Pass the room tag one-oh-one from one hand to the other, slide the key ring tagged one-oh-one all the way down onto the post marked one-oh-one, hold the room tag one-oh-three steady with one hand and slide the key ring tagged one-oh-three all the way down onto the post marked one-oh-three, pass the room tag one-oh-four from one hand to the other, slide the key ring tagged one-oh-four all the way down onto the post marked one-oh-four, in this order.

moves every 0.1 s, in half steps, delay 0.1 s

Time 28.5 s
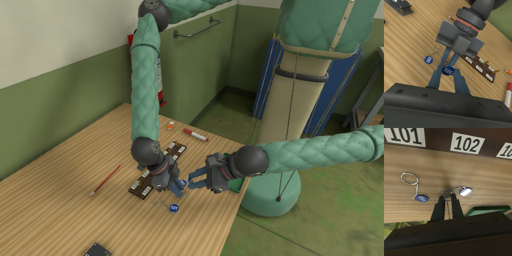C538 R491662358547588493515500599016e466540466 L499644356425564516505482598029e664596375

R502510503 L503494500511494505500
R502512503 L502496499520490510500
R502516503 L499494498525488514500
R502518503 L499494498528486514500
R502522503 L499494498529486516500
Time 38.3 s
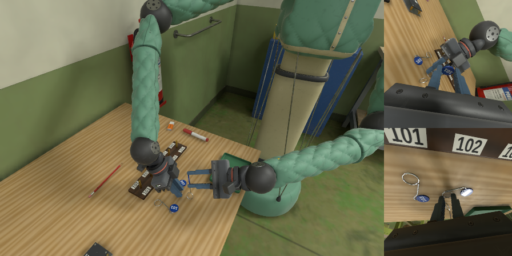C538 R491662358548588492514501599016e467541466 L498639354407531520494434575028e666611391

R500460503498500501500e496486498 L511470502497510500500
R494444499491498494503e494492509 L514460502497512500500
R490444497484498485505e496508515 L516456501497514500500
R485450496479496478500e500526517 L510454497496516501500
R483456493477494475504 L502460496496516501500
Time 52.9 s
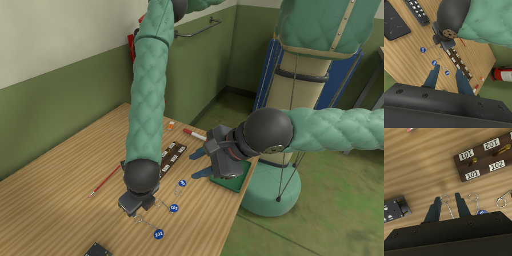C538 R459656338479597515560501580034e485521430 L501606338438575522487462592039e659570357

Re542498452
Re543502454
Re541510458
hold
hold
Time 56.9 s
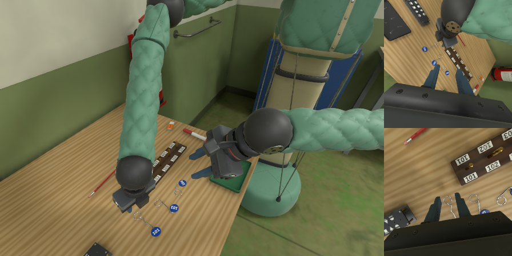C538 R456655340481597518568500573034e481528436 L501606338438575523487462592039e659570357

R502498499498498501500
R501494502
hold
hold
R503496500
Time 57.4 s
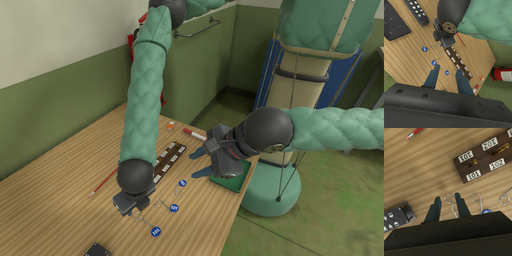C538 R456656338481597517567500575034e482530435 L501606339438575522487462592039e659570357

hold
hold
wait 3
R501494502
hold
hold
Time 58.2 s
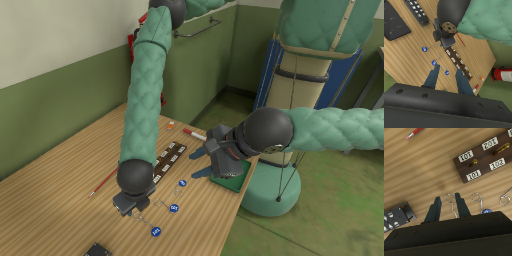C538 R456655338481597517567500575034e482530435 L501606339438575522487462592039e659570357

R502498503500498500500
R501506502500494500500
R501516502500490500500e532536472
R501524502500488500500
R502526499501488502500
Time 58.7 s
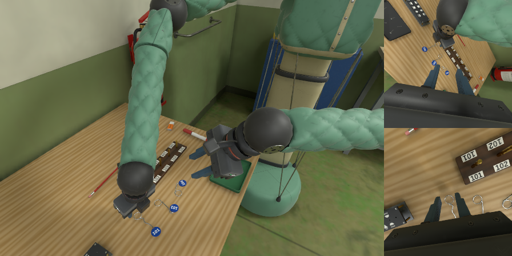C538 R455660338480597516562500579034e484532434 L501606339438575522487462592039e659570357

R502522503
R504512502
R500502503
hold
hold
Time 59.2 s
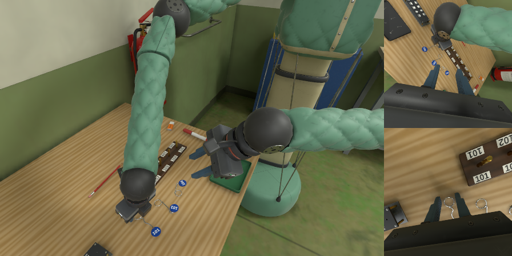C538 R455663338479597516559500580034e485535433 L501606339438575522487462592039e659570357

R502498503500500500487
hold
hold
hold
R502496503
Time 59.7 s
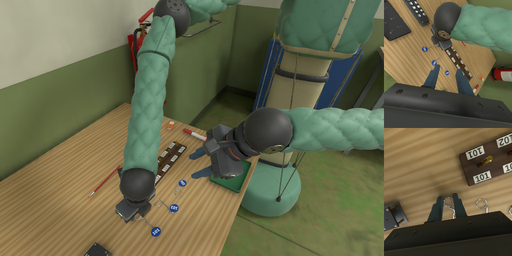C538 R455663338479597515559500580024e485535433 L501606338438575522487462592039e659570357

R502486503500500500496
R504470505
R501452514500508500500
R502442526500516500500e491482504
R503446538500522500500e487480512
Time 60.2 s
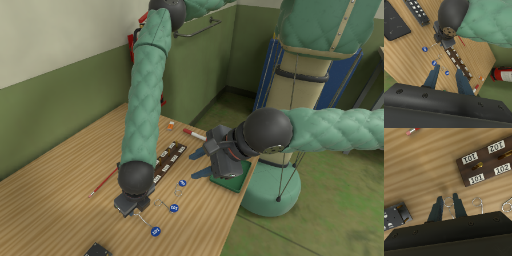C538 R455656341480597516564500577024e480528437 L501606338438575522487462592039e659570357

R502454543500524500500e486484518
R500470554500524500500e484492522
R500484562502522499500
R500494564502522499500
R500496562502522499500
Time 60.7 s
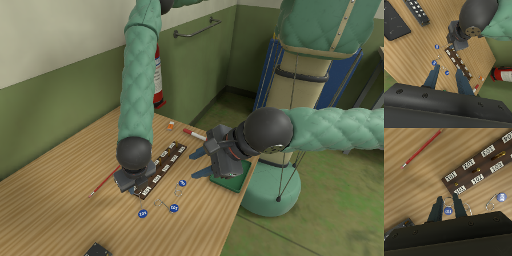C538 R455649354484597520578500563024e473521446 L501606338438575522487462592039e659570357

R501496549501518502500e490524524
R502496530501512502500e498534514
R501496519
R503496508
hold
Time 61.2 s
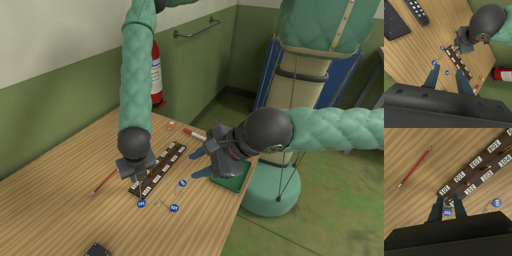C538 R454649363486597522585500553024e467522456 L501606339438575522487462592039e659570357

R502496503
hold
hold
hold
hold
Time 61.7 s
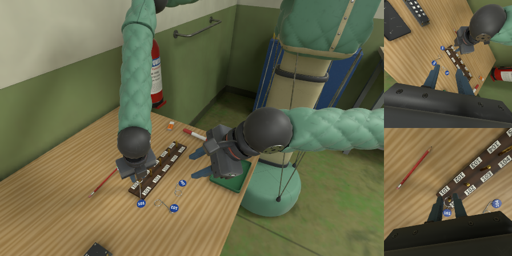C538 R454649363486597522585500553024e467522456 L501606339438575522487462592039e659570357

hold
R504496499
hold
hold
hold
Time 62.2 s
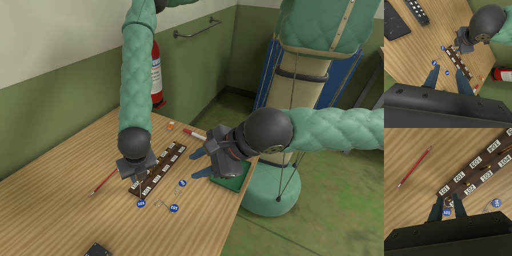C538 R455650363486597522585500553024e467522456 L501606338438575522487462592039e659570357

hold
R502504503 L500508503497498500500
R501512504499496498500 L495524504495494496500
R501522504497482500500 L486550505491490494500
R498530504498470501500 L480570507486486491500
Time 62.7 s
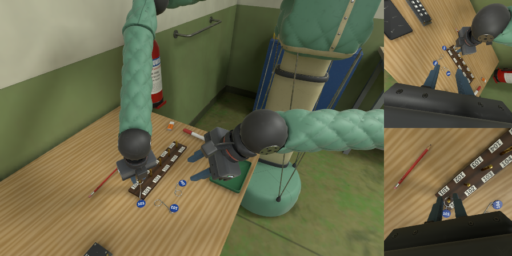C538 R454652363486597521583500556024e467523456 L499610339439577519484465592039e658570357

R496532505498464501500 L476586508482484489500
R496530505500466500500 L474592509480482490500
R498522504501474502500e518526477 L474596509480480490500
R503512500500482503510e517520475 L474596509479480488500
L471594511479480488500
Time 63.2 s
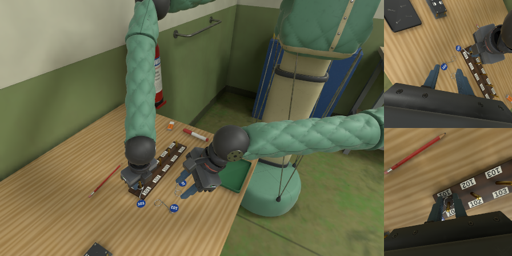C538 R453661364480597516564500577024e468527456 L492636340446584496466483593039e648574363

R504498502500498500500 L469586512480482490500
L474566512484484492500
L481542509488488494500
L494520505
R503494500 L500502503497498500500
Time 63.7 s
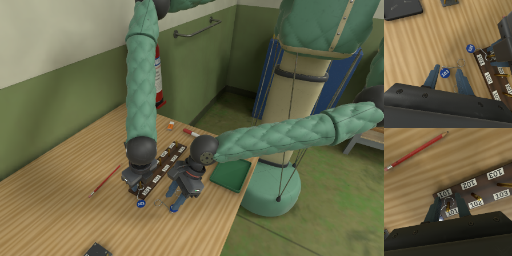C538 R453661364480597516562500578034e468527455 L484655343455586477453499588039e633577375

R503486500
R503470500 L504496502
R502448503 L504496502
R499430506e496474501
R489430505502492499500
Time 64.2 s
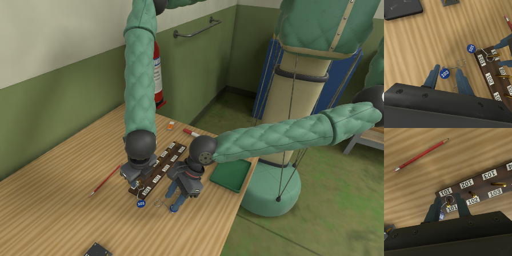C538 R453651364480597516562500578034e466520459 L484655343455586476453499588039e632577376

R476440505504484495500
R463452510506478491500
R451462511507472490500
R448468513507468490500
R451468514507470490500
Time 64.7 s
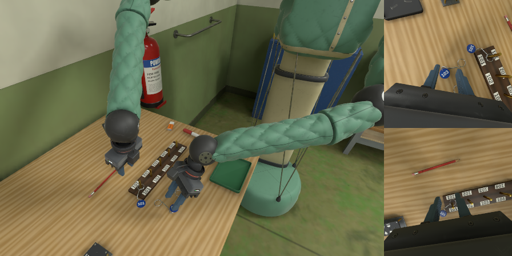C538 R443640366483597516545493589034e463516464 L484655343455586476453499588039e632577376

R465474510505478494500e507508485
R477482506502486496500
R492488503502492499500
R498494504
R501496502
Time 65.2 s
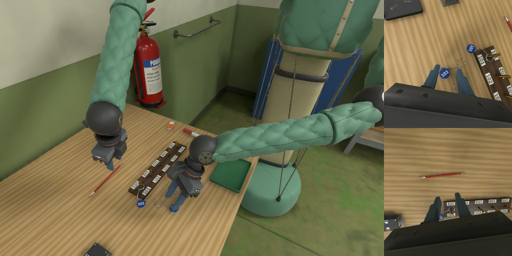C538 R436636368486597517530488595034e462515466 L484655343455586476453499588039e632577375

R501496502500500500500
hold
R502496503
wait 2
L504500502502500496500
L504506502504500492500
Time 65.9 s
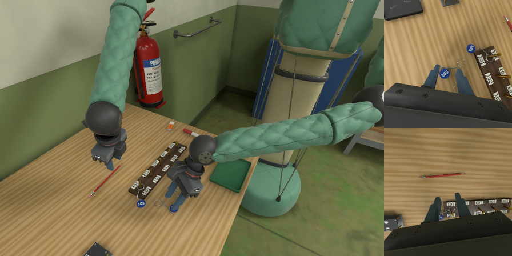C538 R435636368486597517530488595034e462515466 L484655343455586476453499588039e632577375

L504514499507498485500
L506522498509496481500
L506520501508498484500
L506518501506498488500
L507512500503498493500
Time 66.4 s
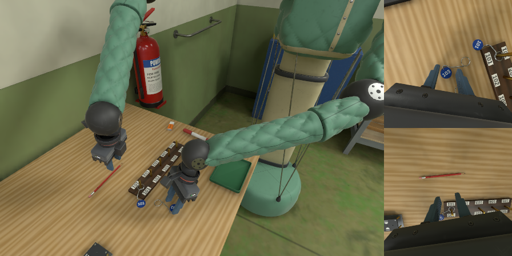C538 R435636368486597517530488595034e462515466 L485661342467593482451500587039e622574381

L504506502500500497500
L506502501
hold
hold
L504500502500500500486
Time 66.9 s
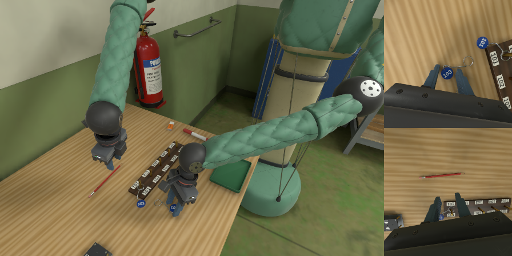C538 R435636368486597517530488595034e462515466 L485663342470594483451500587039e621574382

hold
hold
hold
L503496500
L503482500500500500496
L501460502498502501500
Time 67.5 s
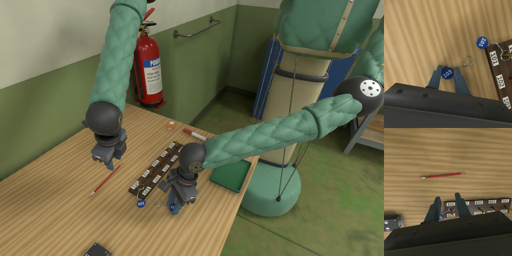C538 R435636368486597517530488595034e462515466 L485663342470594483451500587029e621574382

L497428502494506509500
L494402505491512514500
L491392504487514517500
R504494502 L485392506486516518500
L474404512486516518500
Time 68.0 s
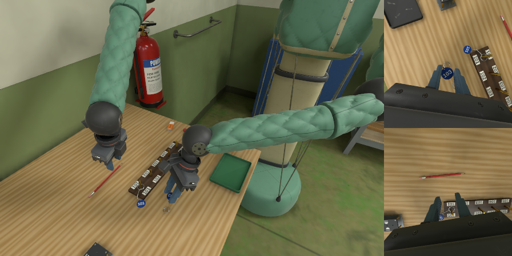C538 R435636368486597517530488595034e462515467 L483643343460589479457502590029e630570372

L462422515486516518500e482488506
L452468522487514517500e464502529
L449510525487512517500
L469542515486512515500
L492558503488510514500
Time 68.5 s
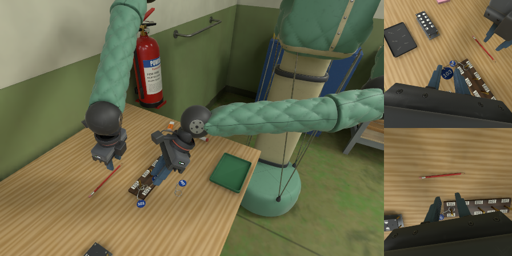C538 R435636368486597517530488595034e462515466 L470632347443578474470509595029e628570373

R511496502502494499500 L506560501491506511500
R518498501502488496500 L507552503495504506500
R527502503503480493500 L504546502497502502500
R532506504503472490500 L502542506
R537506503503466488500 L507540513
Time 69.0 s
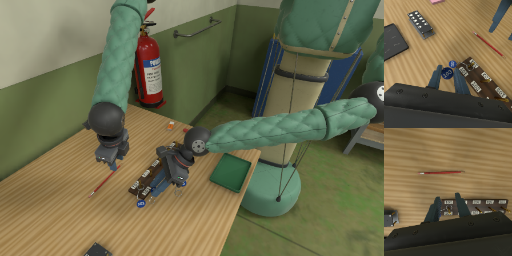C538 R438637368487598518521485597034e462515466 L470646347436572473474513596029e629576377

R538506502503466488500 L511536522
R540506503503468490500e511518477 L517530537
R542506504503466490500e511516475 L522522551
R540504501505466489500 L526512556
R541504502503466488500 L526504560
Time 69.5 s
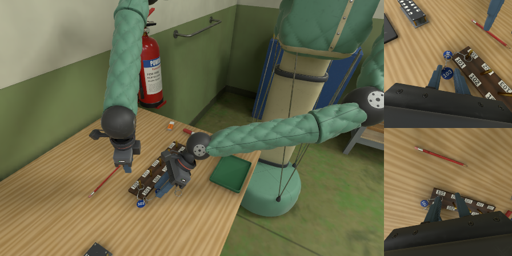C538 R448640368492598517488482598034e462516467 L472656355437572472474514596029e631582381

R540506503503468488500 L523500562
R538508505505468489500 L523498562
R538508505505466489500 L523496560
R537508503503466488500e513518473 L522498558e504514509
R538508502503466488500 L520496555
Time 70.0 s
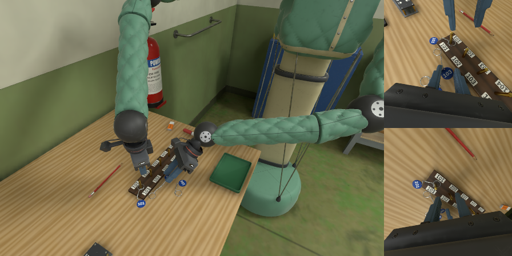C538 R458643369497598520456481588034e462519466 L479657371437572472474514596029e638590382

R538508502502468489500 L518496546
R538512505502468489500 L518498539
R535514504502466489500 L515498534
R534516503501466487500 L510496527
R532518504501468487500e516528474 L509496523
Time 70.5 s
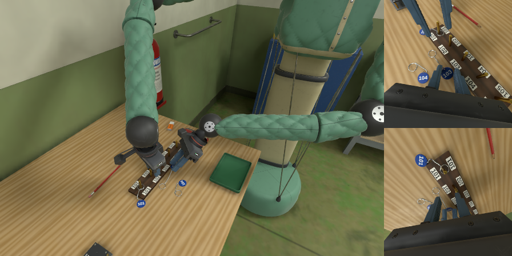C538 R468647369501598522429486569034e464521463 L483657382437572472474514596029e642594384

R531518502501468487500e517526473 L508496514
R533518501501466487500e517530475
R532520504499468488500e515532477
R530520503499470488500
R521512502499478491500 L501496502
